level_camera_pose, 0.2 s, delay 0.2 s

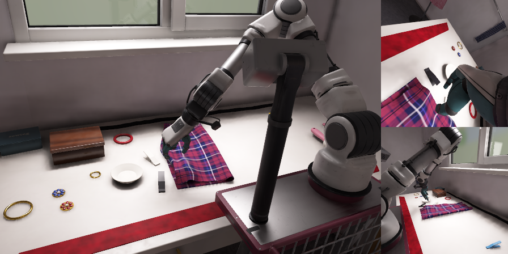R -18 556 857, 2 94 34, -89 17 -43, 28, tips 15 17 124, 15 76 126, 7 44 75, -10 40 66. Camera 652, 3 47 88, 100 -6 0
R495639464502594534411517457028t500500500i500500500m500500500r500500500

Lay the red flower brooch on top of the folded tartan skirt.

R487638460502595530414516452029i500501500
